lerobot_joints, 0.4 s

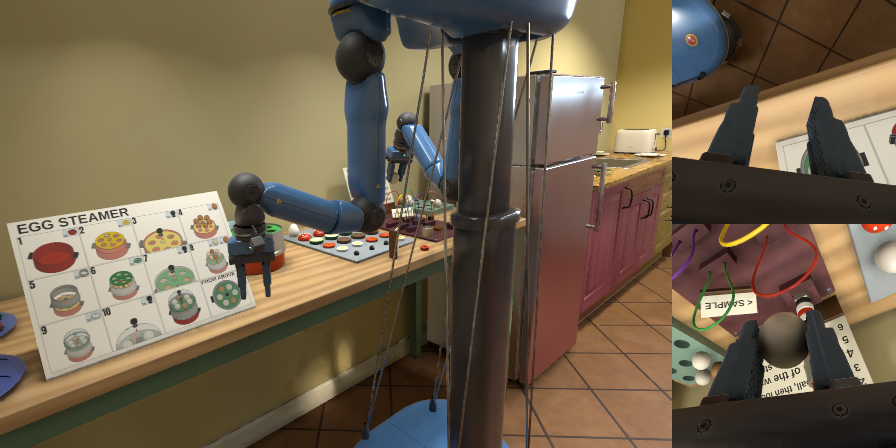R joints 11 0 136 0 -115 8, 440 -287 203, 35 -6 -93, 31 95 5, 36. L joints 82 -7 121 0 -114 -112, 121 514 82, 0 1 -100, 50 86 1, 41. Torso joints 787. Base. Camera -658 915 446, 75 -61 -25, -64 -77 -5
{"right_j1.pos": 11.4, "right_j2.pos": 0.4, "right_j3.pos": 135.5, "right_j4.pos": 0.4, "right_j5.pos": -115.0, "right_j6.pos": 7.6, "right_grip.pos": 38, "left_j1.pos": 82.3, "left_j2.pos": -6.6, "left_j3.pos": 121.1, "left_j4.pos": 0.1, "left_j5.pos": -114.1, "left_j6.pos": -112.4, "left_grip.pos": 44, "t1.pos": 787.4, "forward.pos": 0.0, "left.pos": 0.0, "turn_left.pos": 0.0}

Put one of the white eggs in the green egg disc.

{"right_j1.pos": -4.9, "right_j2.pos": -2.7, "right_j3.pos": 138.8, "right_j4.pos": 1.2, "right_j5.pos": -114.8, "right_j6.pos": 27.9, "right_grip.pos": 35, "left_j1.pos": 82.3, "left_j2.pos": -6.5, "left_j3.pos": 121.1, "left_j4.pos": 0.1, "left_j5.pos": -114.1, "left_j6.pos": -112.4, "left_grip.pos": 44, "t1.pos": 787.4, "forward.pos": -0.1, "left.pos": 0.0, "turn_left.pos": 0.0}
